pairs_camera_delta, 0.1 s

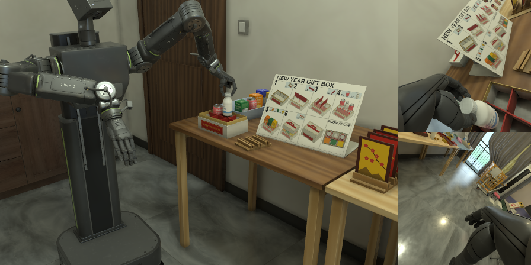R -224 71 1146, 2 94 35, 57 28 -77, 81, tips 13 -10 103, 18 89 104, 3 90 105, -11 90 102, -24 88 86. L 138 -185 1784, 2 94 33, -98 8 -17, 25, tips 12 -19 105, 20 -57 106, 5 -58 105, -9 -35 47, -18 -35 43. Base. Camera 1386, -2 -94 -35

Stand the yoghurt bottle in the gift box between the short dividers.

R: position x=+0 y=+0 z=+0 rotation rx=+0.1 ry=+0.0 rz=+0.0 | L: position x=+1 y=+40 z=+15 rotation rx=+0.0 ry=+0.0 rz=-0.1 grip=-15 thumb thumb_x=+1 thumb_y=-9 thumb_z=-2 index index_x=-1 index_y=+4 index_z=-1 middle middle_x=+0 middle_y=+5 middle_z=-2 ring ring_x=+0 ring_y=+0 ring_z=+0 little little_x=+0 little_y=+0 little_z=+0 | base forward=+0 left=+0 turn_left=+0.0
